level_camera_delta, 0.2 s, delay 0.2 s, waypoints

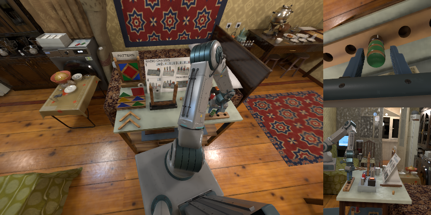R 399 696 468, 0 100 1, -99 0 14, 45. Base. Camera 766, 0 81 59, 100 0 0

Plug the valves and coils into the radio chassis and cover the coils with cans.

R499518494500499500501 B500500500
